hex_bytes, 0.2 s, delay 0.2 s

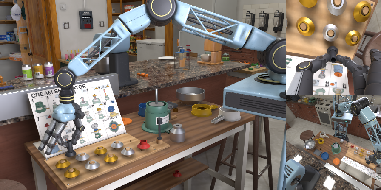R -326 504 1049, -4 100 -3, -67 -5 -74, 17, tips 0 -22 175, 30 113 166, 0 18 177, -30 110 169. Base. Camera 573, -1 28 96, 100 3 0

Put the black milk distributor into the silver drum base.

82C6BD71C8007FD81CFBF8008008008007BE828800800800800800800800800800
